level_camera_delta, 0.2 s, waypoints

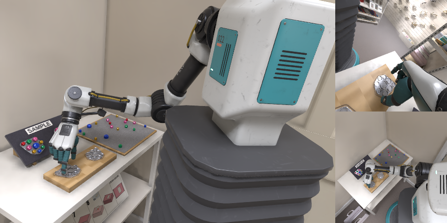R -269 534 702, 0 100 0, 0 0 -100, 48, tips 15 4 125, 15 90 126, 6 44 74, -10 41 64, -21 39 59. Base. Camera 591, 6 38 92, 99 -15 0

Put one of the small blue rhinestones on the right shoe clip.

R503500506500500500487t500511500i500490500m500500500r500499502l500500501
